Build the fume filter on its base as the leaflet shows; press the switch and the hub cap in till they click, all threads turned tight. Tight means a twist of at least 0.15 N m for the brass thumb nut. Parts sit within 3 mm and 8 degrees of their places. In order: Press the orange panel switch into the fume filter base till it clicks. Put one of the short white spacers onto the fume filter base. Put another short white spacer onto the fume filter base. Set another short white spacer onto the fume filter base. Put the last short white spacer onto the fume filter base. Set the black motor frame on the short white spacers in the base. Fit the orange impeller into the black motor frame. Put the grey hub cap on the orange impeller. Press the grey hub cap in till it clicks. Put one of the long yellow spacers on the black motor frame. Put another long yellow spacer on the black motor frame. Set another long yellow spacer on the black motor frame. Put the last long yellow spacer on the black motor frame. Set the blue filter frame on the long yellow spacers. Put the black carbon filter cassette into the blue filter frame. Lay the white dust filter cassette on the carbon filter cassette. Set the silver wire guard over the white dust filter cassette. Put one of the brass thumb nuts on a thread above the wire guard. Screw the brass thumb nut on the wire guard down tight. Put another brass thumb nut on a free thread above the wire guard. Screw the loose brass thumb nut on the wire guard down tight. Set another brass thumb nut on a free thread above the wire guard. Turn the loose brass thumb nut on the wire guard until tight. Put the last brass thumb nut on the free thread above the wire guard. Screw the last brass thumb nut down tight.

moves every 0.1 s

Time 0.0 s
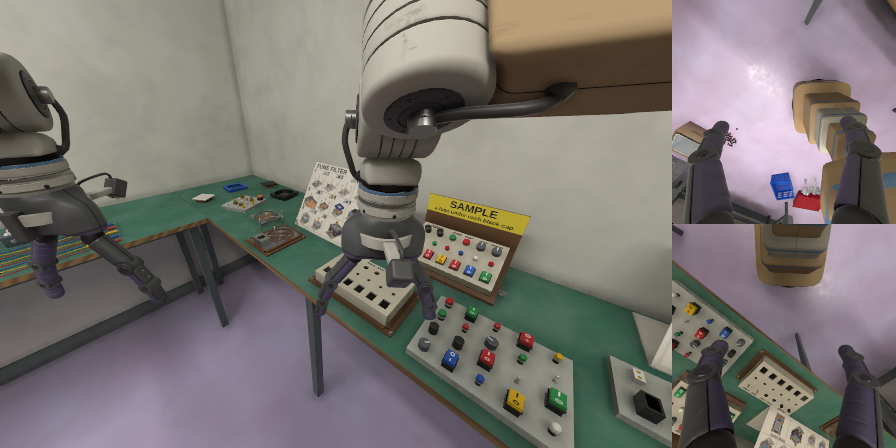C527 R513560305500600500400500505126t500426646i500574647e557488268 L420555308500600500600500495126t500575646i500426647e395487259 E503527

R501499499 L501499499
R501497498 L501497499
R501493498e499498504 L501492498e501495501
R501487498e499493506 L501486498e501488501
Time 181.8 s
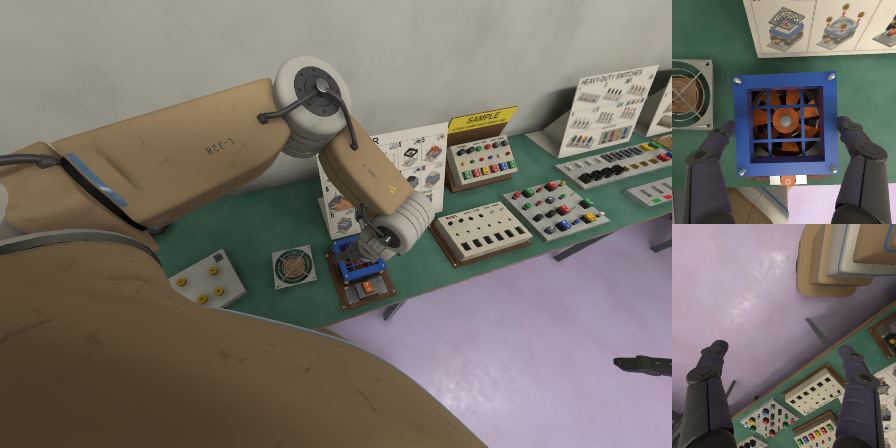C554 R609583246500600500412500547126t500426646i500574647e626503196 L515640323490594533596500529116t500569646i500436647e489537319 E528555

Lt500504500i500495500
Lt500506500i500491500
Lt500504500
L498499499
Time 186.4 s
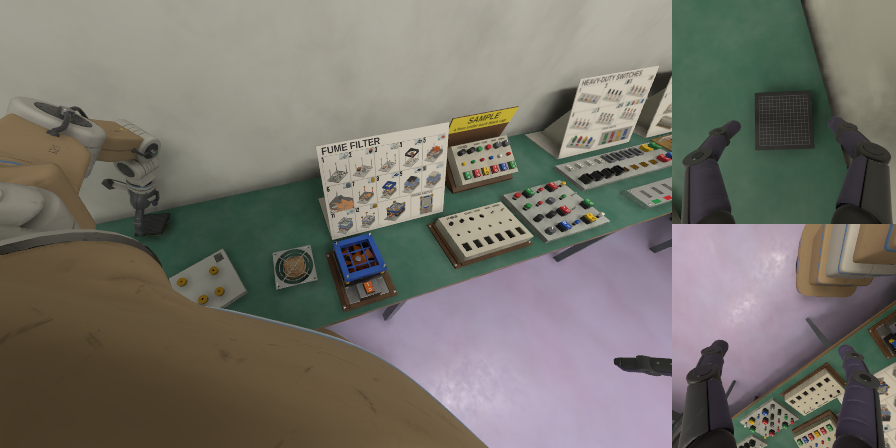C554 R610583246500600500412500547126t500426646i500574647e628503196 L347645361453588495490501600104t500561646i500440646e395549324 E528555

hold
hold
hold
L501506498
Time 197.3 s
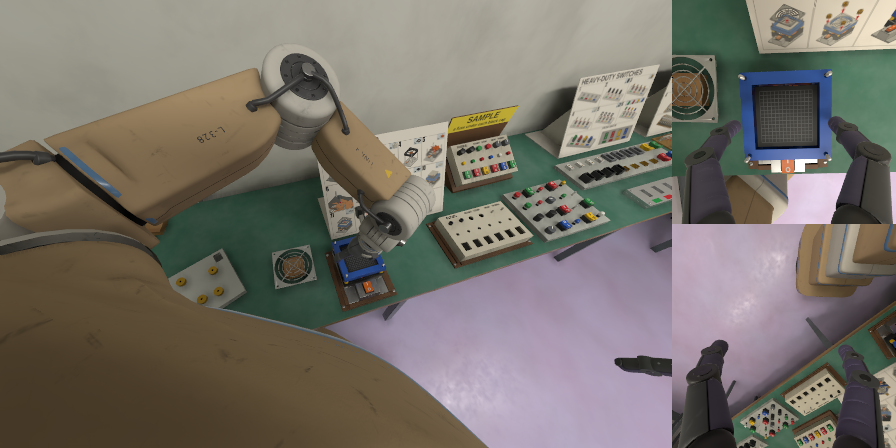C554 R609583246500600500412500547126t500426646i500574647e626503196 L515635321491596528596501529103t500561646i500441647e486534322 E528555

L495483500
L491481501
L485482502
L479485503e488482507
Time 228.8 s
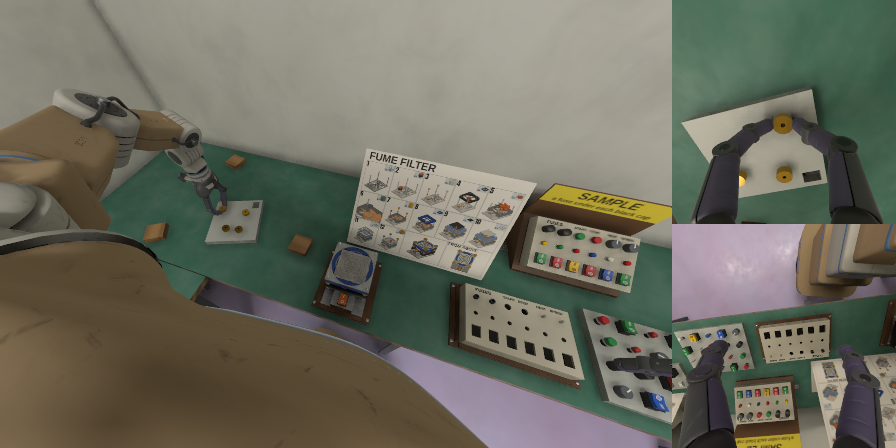C554 R610583246500600500412500547126t500426646i500574647e627503196 L399652377500600500518500598020t500517647i500481647e405550331 E528555

Lt500488494i500519492
Lt500484493i500523490
Lt500485494
L501493498500499500500i500523490
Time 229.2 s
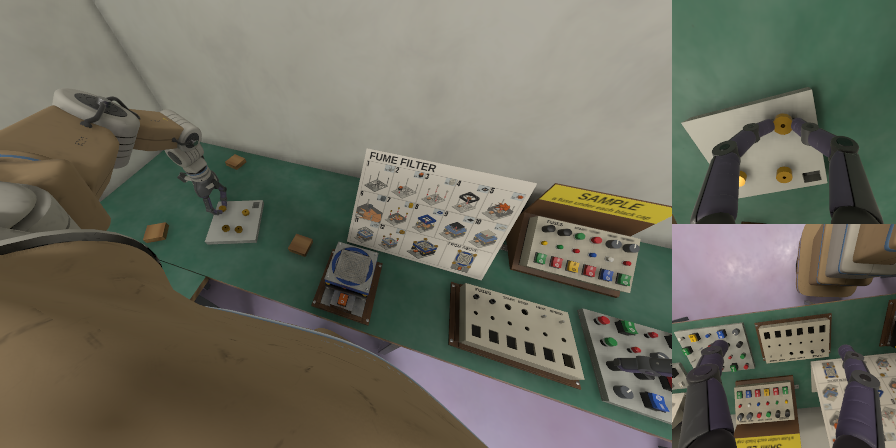C554 R610583246500600500412500547126t500426646i500574647e627503196 L399652377500600500517500598017t500516646i500482646e405550331 E528555

L503487498500498500500
L510479495500494500500
L520475491500489500500
L534476484500481500500
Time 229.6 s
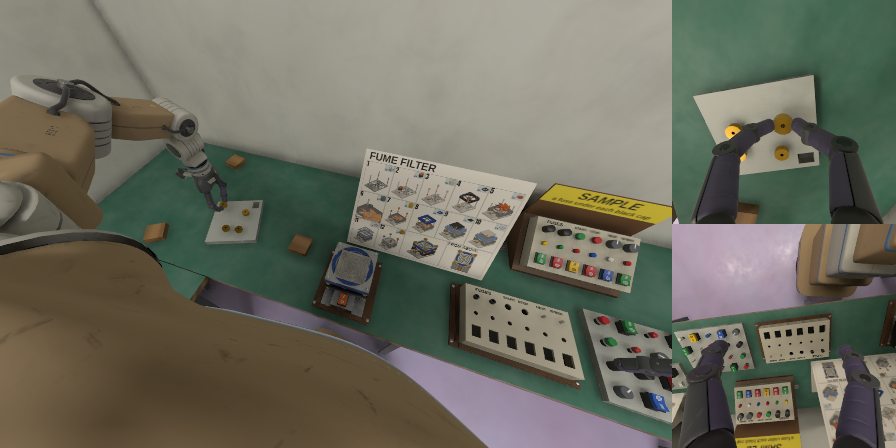C554 R610583245500600500412500547126t500426646i500574647e628503196 L403645375500600500509500600017t500516646i500482646e401544329 E528555

L546479480500474500500
L556482476500468500500
L563486473499464500500
L566489472499462499500
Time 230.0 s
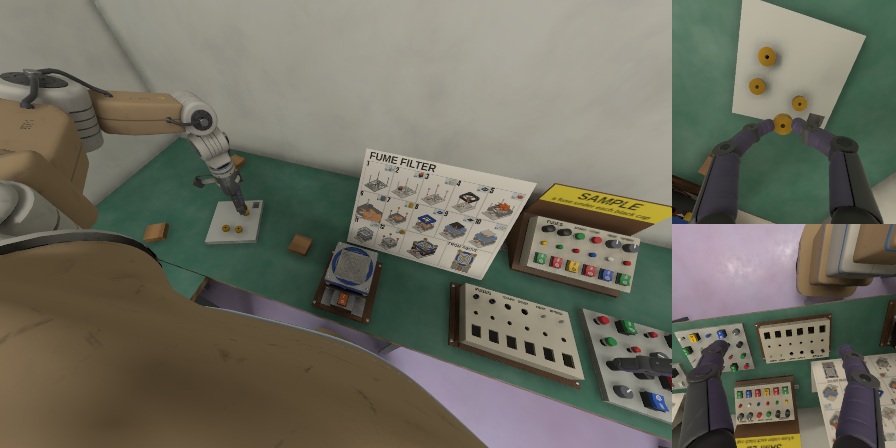C554 R610583246500600500412500547126t500426646i500574647e628503196 L424638366499600501467499594017t500516646i500482646e398541328 E528555

L566490472499462499500e523501514
L565490472500463499500e529502516
L565489472500462500500e537503518
L564490472499462499500e542500518
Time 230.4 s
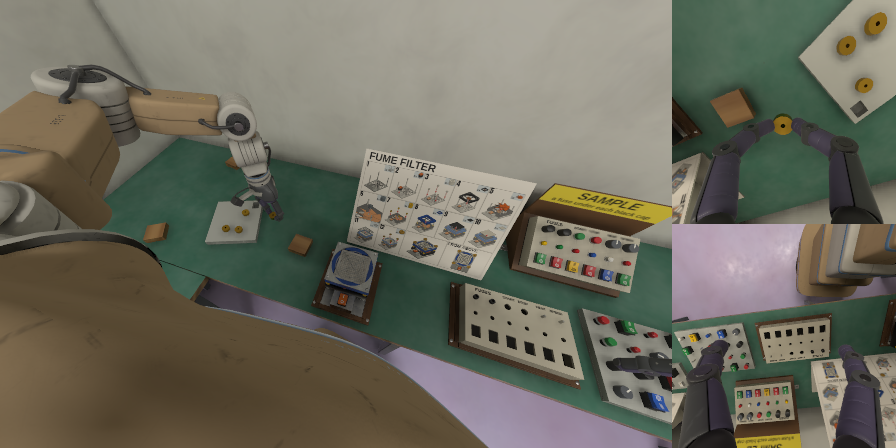C554 R610583246500600500412500547126t500426646i500574647e627503196 L454634354499600501420499559017t500516646i500482646e409542334 E528555

L565490473499462499500e550493518
L565490472499462499500e557489516
L564489473499462499500e558489511
L564489472500461499500e564488507
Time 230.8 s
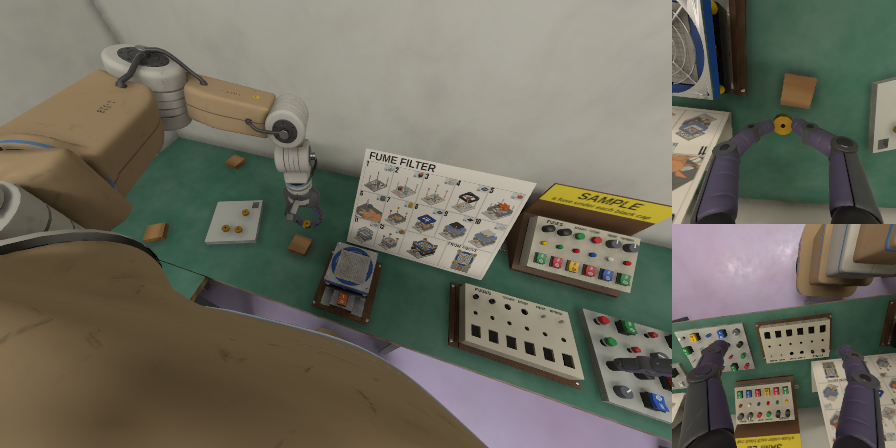C554 R609583245500600500412500547126t500426646i500574647e627503196 L481630343500600500401500510017t500516646i500482646e430539340 E528555

L563490473500462500500e565489500
L563490473500462500500e567488494
L563489474500463499500e564490489
L557491475500466499500e556497485
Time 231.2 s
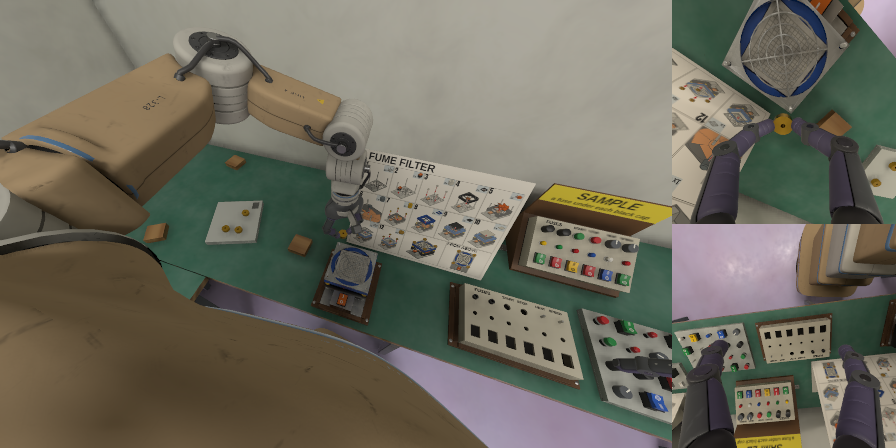C554 R609584245500600500412500547126t500426646i500574647e627503196 L507627332499600500409499459017t500516646i500482646e457534338 E528555

L553493477500468499500e552498481
L544497481500473499500e544499480
L535500485500479499500e535503482
L522505489500485499500e522506486
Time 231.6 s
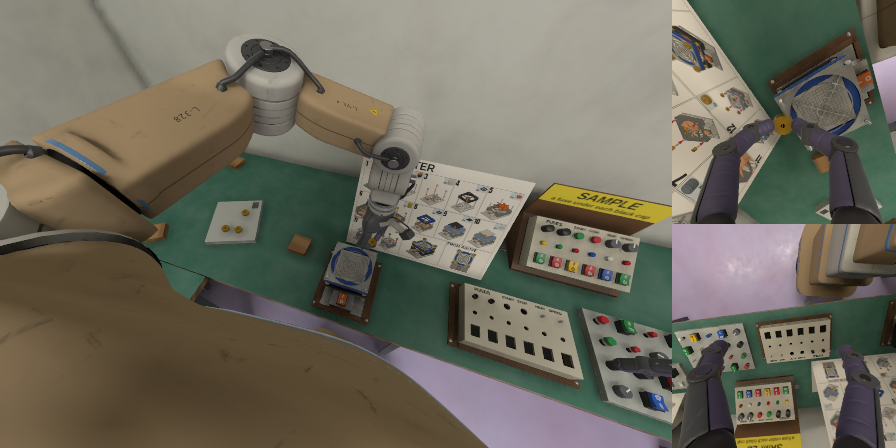C554 R609584246500600500412500547126t500426646i500574647e626503196 L525627325499600500429499430017t500516646i500482646e475534330 E528555

L513508493500491499500e515509491
L505508497500496499500
L502507499500498499500
L499503500
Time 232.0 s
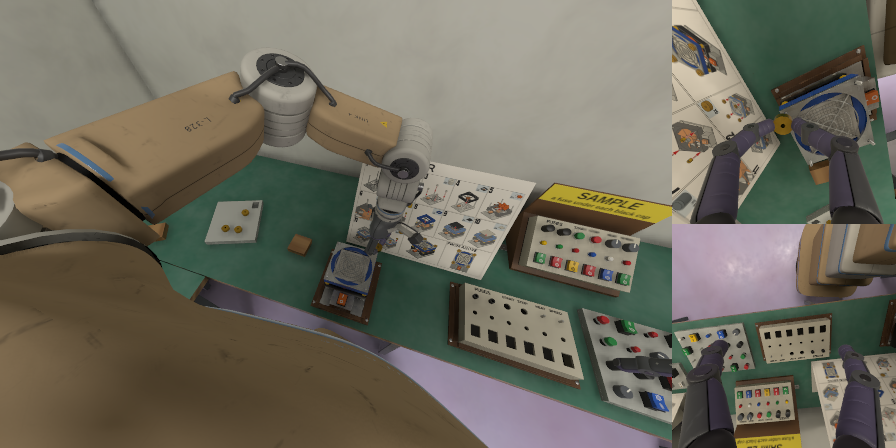C554 R609583246500600500412500547126t500426646i500574647e627503196 L527630324500600500434500425017t500516646i500482646e479537327 E528555

hold
hold
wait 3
L497499500
hold
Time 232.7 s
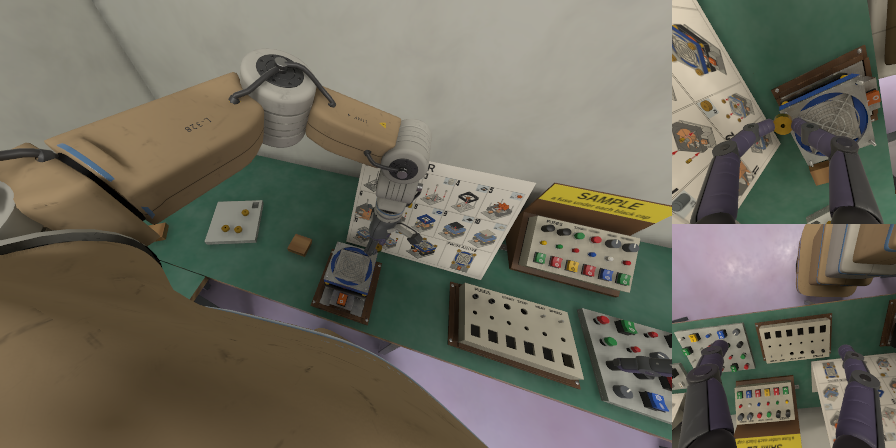C554 R609583246500600500412500547126t500426646i500574647e627503196 L527630324500600500434500425017t500516646i500482646e479537328 E528555

L497499500
hold
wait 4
L498500499
L498502497
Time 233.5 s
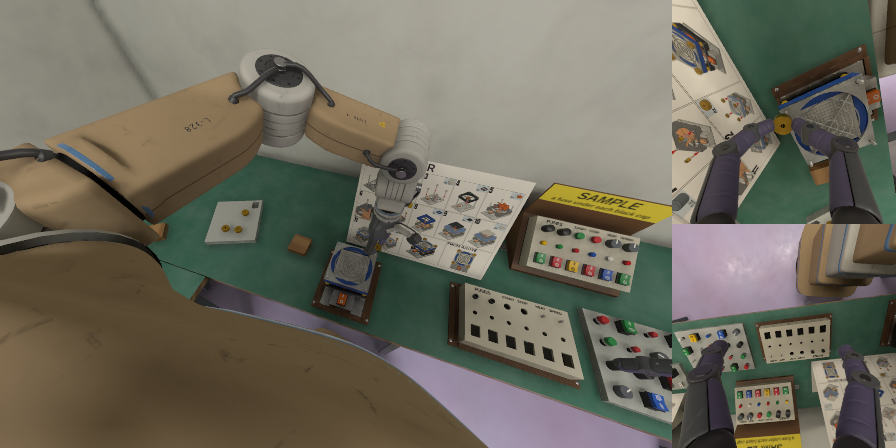C554 R609583246500600500412500547126t500426646i500574647e627503196 L527631324500600500434500425017t500516646i500482646e478537328 E528555

L497503496
L498503497
L498504499
L498504499
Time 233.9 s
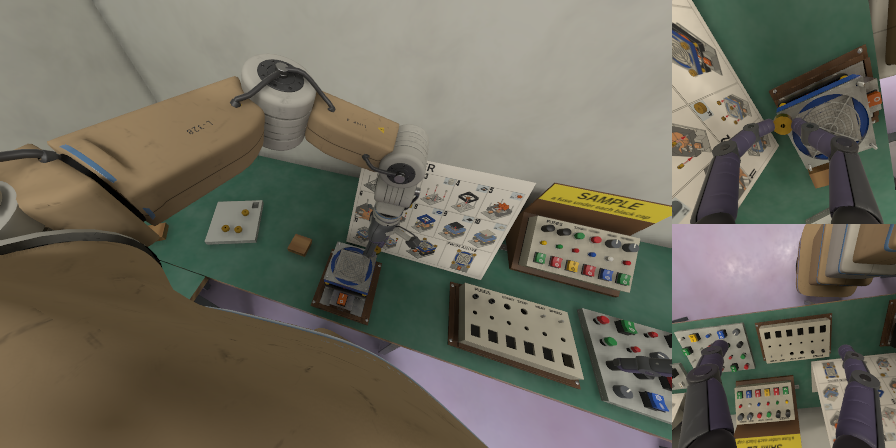C554 R609583246500600500412500547126t500426646i500574647e627503196 L527633323500600500434500425017t500516646i500482646e479539328 E528555

L498504500
L499504500
L499505499
L498505499
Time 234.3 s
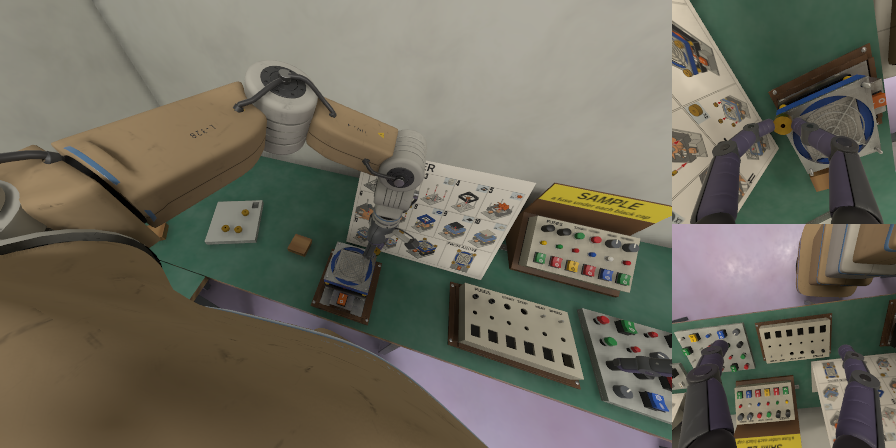C554 R609583246500600500412500547126t500426646i500574647e627503196 L527635323500600500434500425017t500516646i500482646e479540327 E528555

L498504499
hold
L498498499
hold
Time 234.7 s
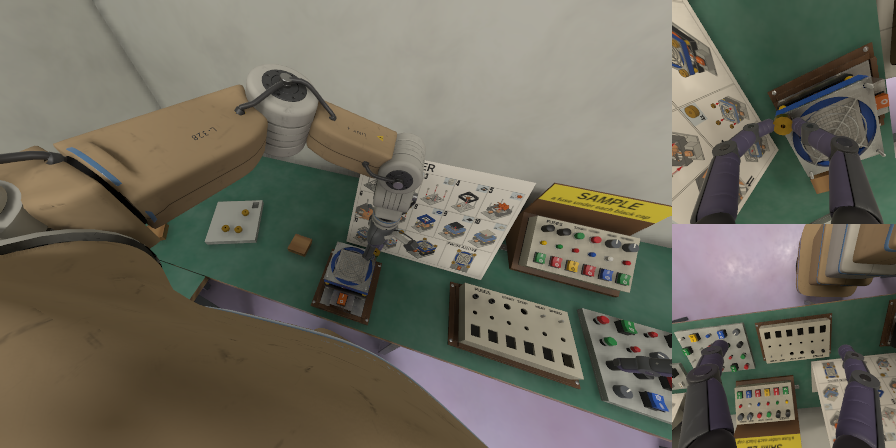C554 R609583246500600500412500547126t500426646i500574647e627503196 L527636323500600500434500425017t500516646i500482646e479541327 E528555

L499499500
hold
hold
hold
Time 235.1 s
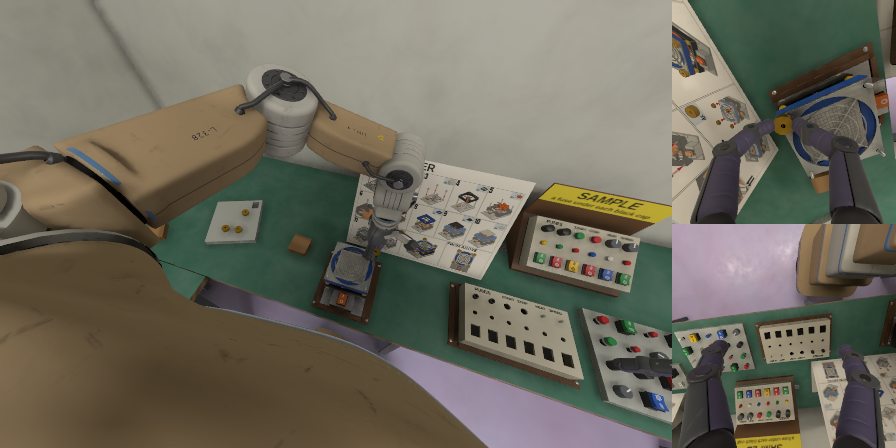C554 R609583246500600500412500547126t500426646i500574647e627503196 L527636323500600500434500425017t500516646i500483646e479541327 E528555

L498499500500524500500
L498499500500548500500
L498499500500560500500
L498499500500560500500e509485496
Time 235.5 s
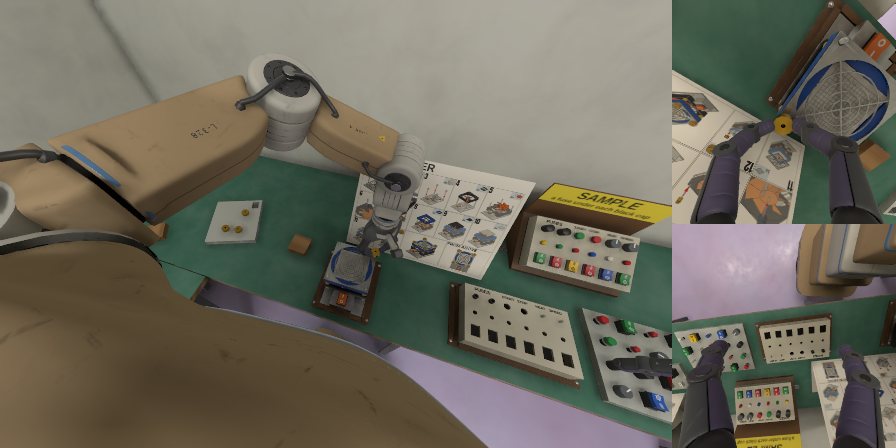C554 R609583246500600500412500547126t500426646i500574647e627503196 L526636323500600500402500480017t500516646i500483646e480538327 E528555

L498499500500560500500
L498499500500561500500
L499499500500560500500
L499499500500561500500e504498498
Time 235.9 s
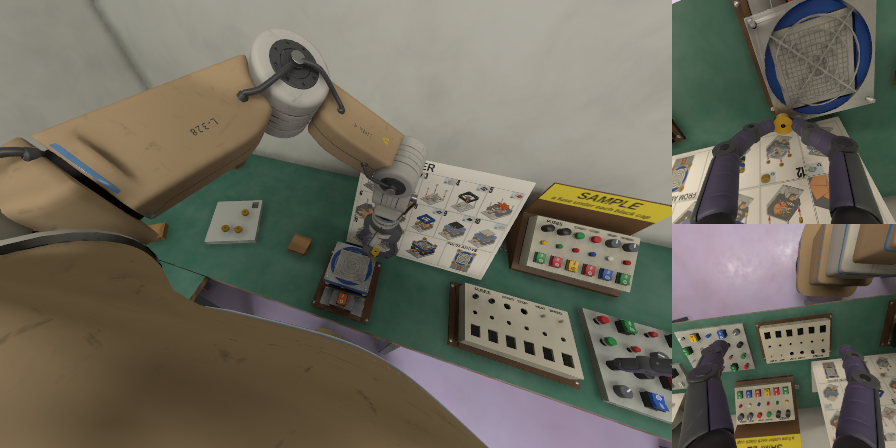C554 R609583246500600500412500547126t500426646i500574647e626503196 L526636324500600500421500561017t500516646i500482646e482532325 E528555

L499499500500560500500e502503500
L499499500500560500500e502502500
L499499500500560500500e502502499
L499499500500562500500e502502500
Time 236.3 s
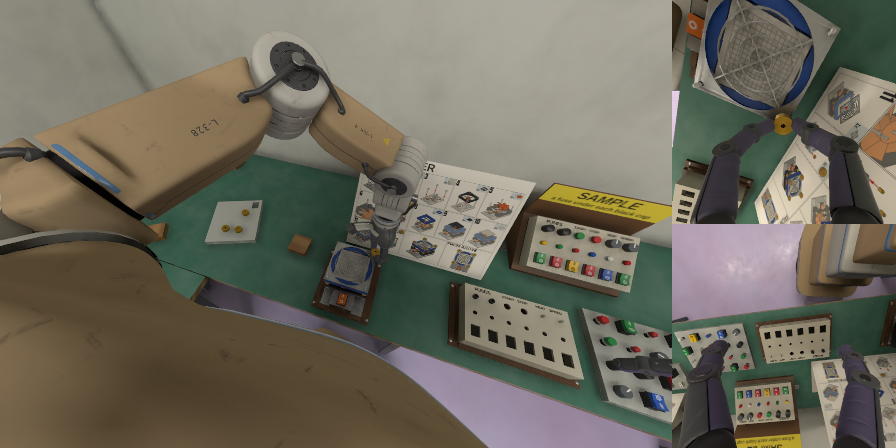C554 R609583246500600500412500547126t500426646i500574647e627503196 L527636324499600500494500600017t500516646i500482646e483533325 E528555

L499499500500561500500e502502500
L499499500500561500500e503500498
L499499500500561500500e503500499
L499499500500560500500e503500499
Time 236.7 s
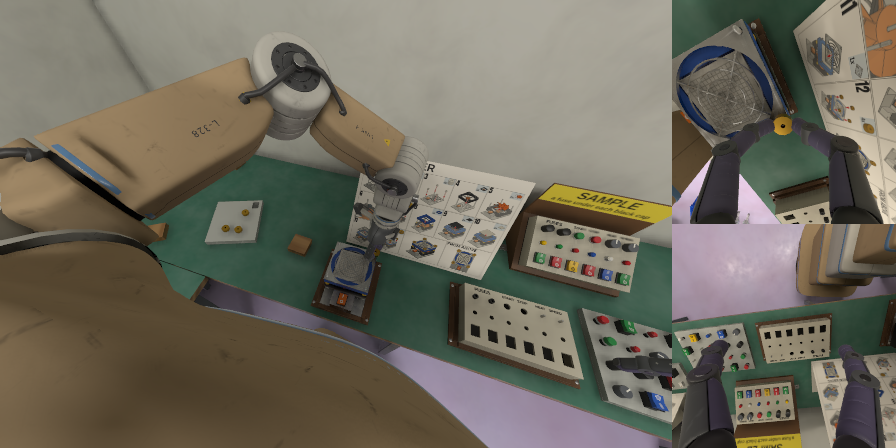C554 R609583246500600500412500547126t500426646i500574647e627503196 L527636324499600500572501569017t500516646i500482646e483533325 E528555

L499499499500561500500e502502500
L499499499500561499500e500501500
L499499499500560499500e501499500
L499499499500560500500e503499498
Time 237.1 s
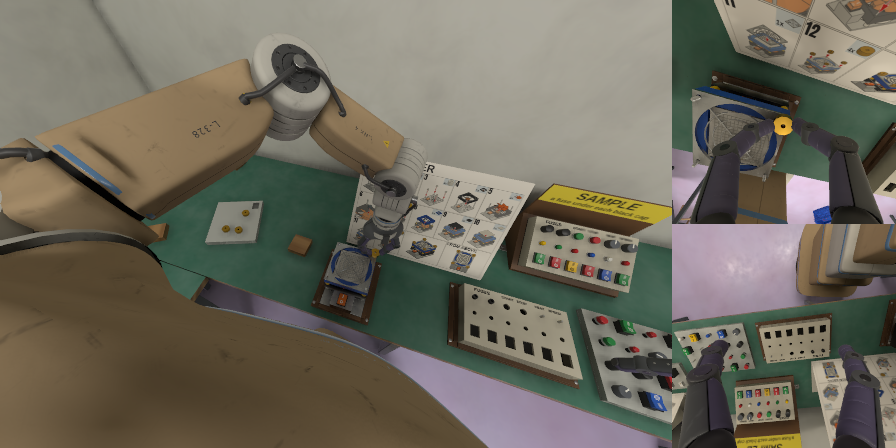C554 R609584246500600500412500547126t500426646i500574647e627504196 L527637323500600500600500491017t500516646i500482646e483533325 E528555

L499499499500561500500e501503500
L499499499500561500500e500504500
L498499499500561500500e501501500
L498500499500562500500t500489496i500517493e503498499
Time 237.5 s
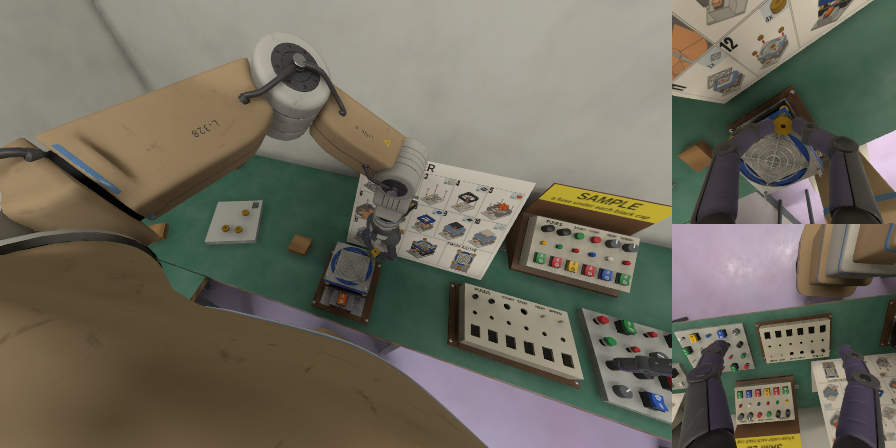C554 R609584246500600500412500547126t500426646i500574647e627503196 L527636323500600500558501418017t500516646i500482646e483533325 E528555

L498500499500560500500t500496499i500506498
L498499499499557500500t500501500i500499500
L498499500499538500500t500503500i500497500
L499500500500515500500t500505500i500495500
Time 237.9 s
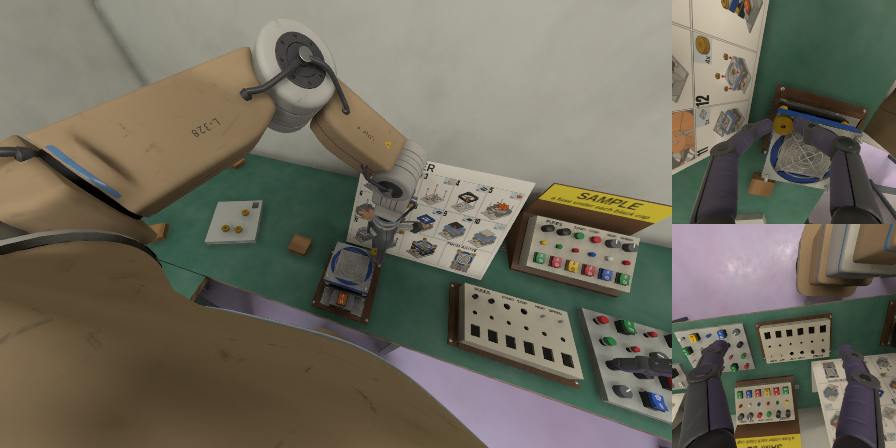C554 R609584246500600500412500547126t500426646i500574647e627503196 L527636323500600500496500400023t500519646i500480646e484530323 E528555

Lt500507500i500494500
Lt500505500i500497500
L498498499500495500500
L498498499500475500500
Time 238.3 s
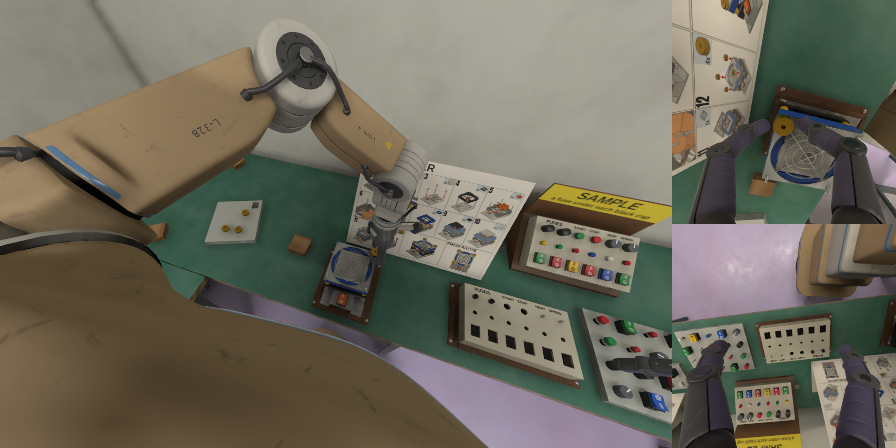C554 R609584246500600500412500547126t500426646i500574647e627503196 L527636323500600500498500400032t500525646i500476646e485530323 E528555

L498499500500453500500
L498499500500440500500
L498499500500438500500
L498499499501438500500
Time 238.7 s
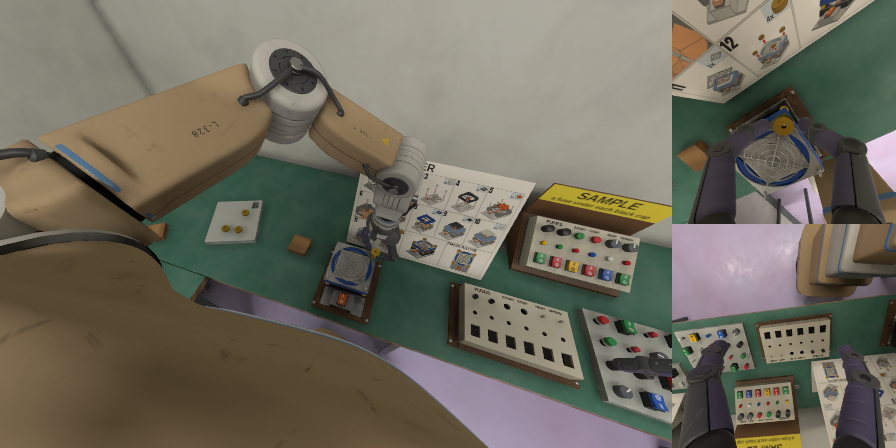C554 R609584246500600500412500547126t500426646i500574647e627503196 L527636323500600500574500433032t500525646i500476646e482534325 E528555

L498499499501437500500
L499499499501437500500
L498499500500437500500
L498499499500438500500
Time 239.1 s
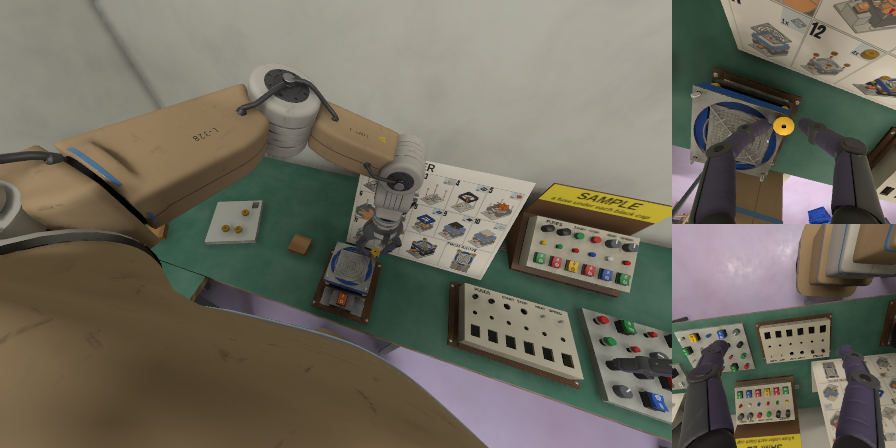C554 R609584246500600500412500547126t500426646i500574647e627503196 L526636324499600500599501517032t500525646i500476646e480541327 E528555

L498499500500438500500e499508500
L499499499501438500500e502503498
L499498499501438500500e500502499
L499498499501438500500e502500498
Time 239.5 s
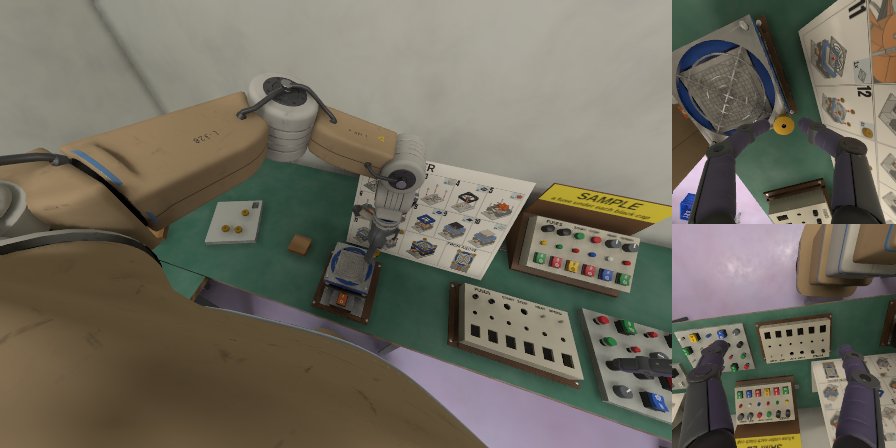C554 R609583245500600500412500547126t500426646i500574647e627503196 L527636323500600500550500586032t500525646i500476646e479543327 E528555

L498499500500438500500e501499499
L499498500500437499500e500499500
L498499499500438500500e501501499
L498499499500437500500e501500499
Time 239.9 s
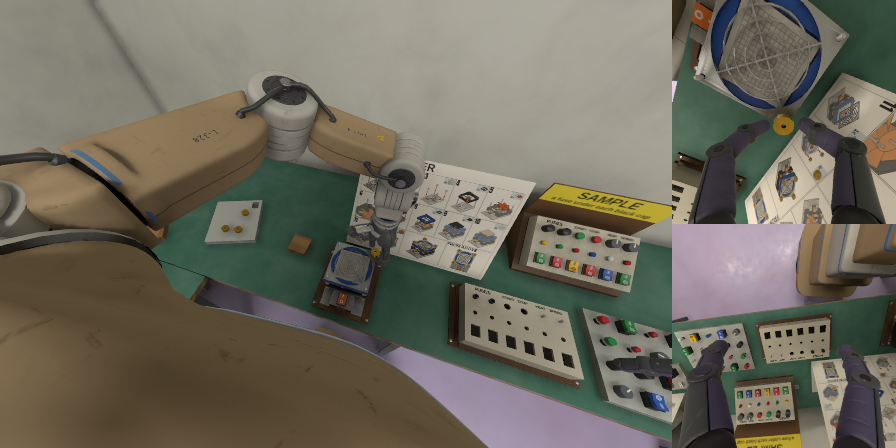C554 R609583246500600500412500547126t500426646i500574647e627503196 L527636323500600500475500597032t500525646i500476646e479543327 E528555

L499499499500438500500e503500498
L499499500501437500500e502501498
L499498500501437500500e502500498
L498499499500438500500e502500499
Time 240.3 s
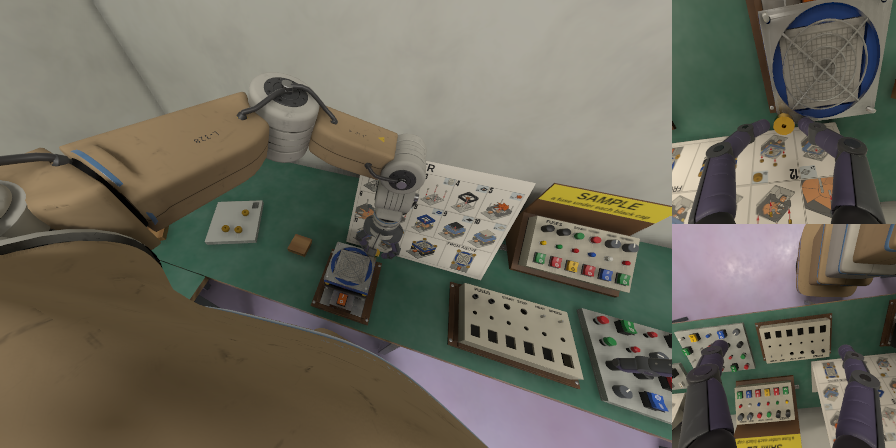C554 R609584246500600500412500547126t500426646i500574647e627503196 L527636324499600500405499531032t500525646i500476646e479543327 E528555

L498498499500438499500e499501501
L498499499500438499500e499501501
L498499500500436500500t500495500i500504500
L499498500500438500500
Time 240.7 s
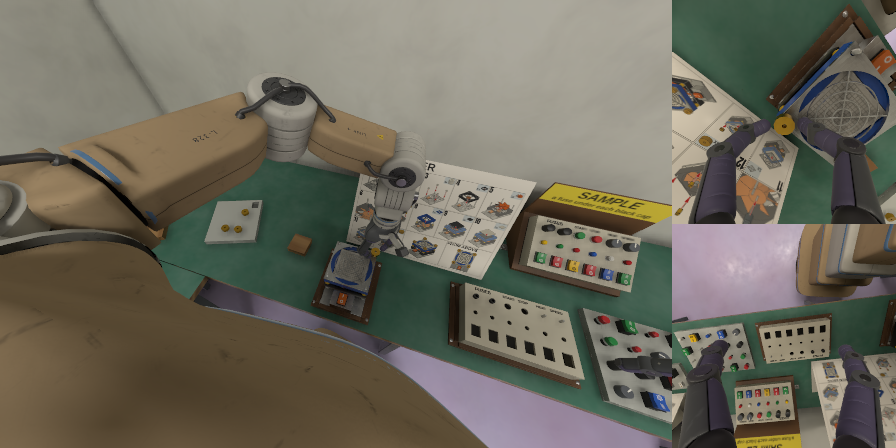C554 R609583246500600500412500547126t500426646i500574647e626503196 L527636324499600500416499447028t500522646i500478646e479543327 E528555

L498499499500442500500t500495500i500504500e499510499
L498499499501462500500t500495500i500504500
Lt500495500i500504500
L499499499t500500499i500504501
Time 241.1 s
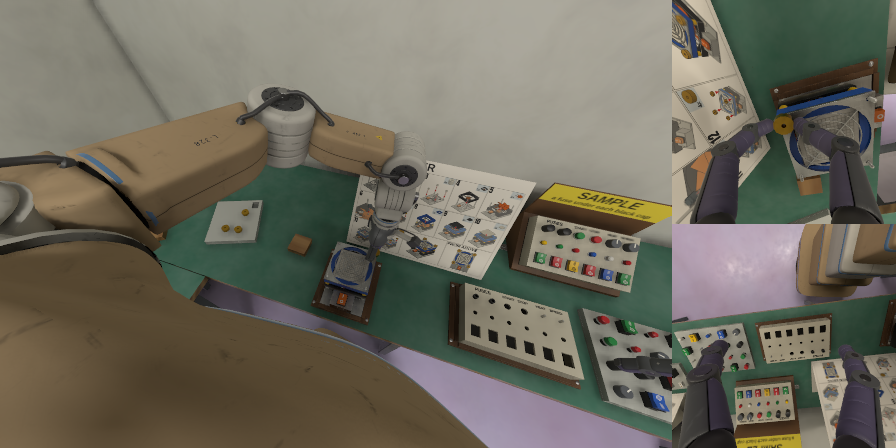C554 R609583246500600500412500547126t500426646i500574647e627503196 L527636323499600500447500415021t500518647i500481647e478546327 E528555

Lt500496499i500504499
L499499500500504500500t500489496i500513495
L499499499500525500500t500482493i500522490
L499499499500547499500t500481492i500524489
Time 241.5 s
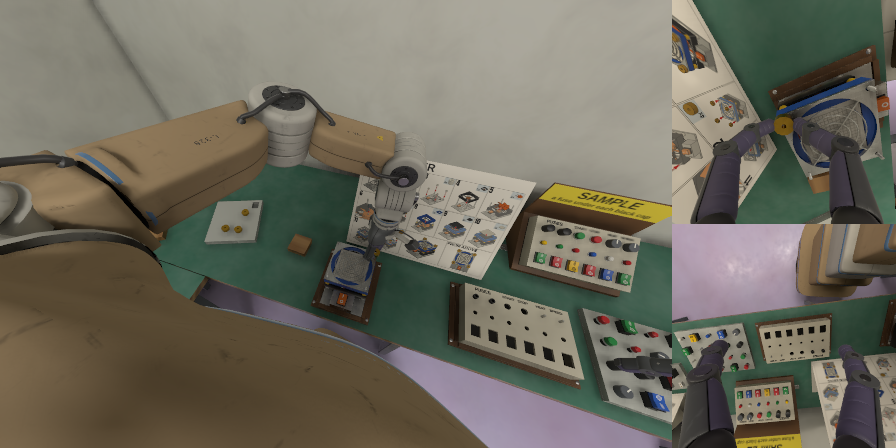C554 R609583246500600500412500547126t500426646i500574647e627503196 L527636323499600501429500430017t500517646i500483646e479546327 E528555

L499499500499560500500t500481492i500524489
L499498500499563500500e506485498
L499498500500563500500
L499498499500563500500
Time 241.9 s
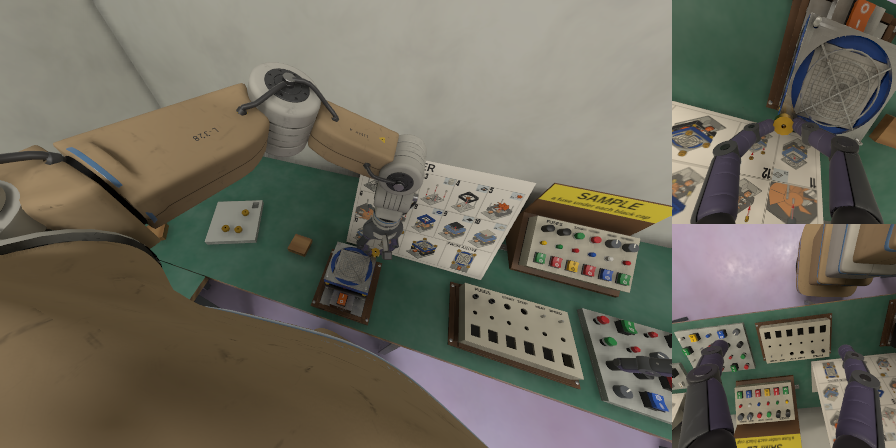C554 R609583246500600500412500547126t500426646i500574647e627503196 L527636324499600500401499510017t500517646i500483646e480540327 E528555

L499498499500563500500
L499499500500564500500e507485495
L499499500500564500500
L499498499500563500500
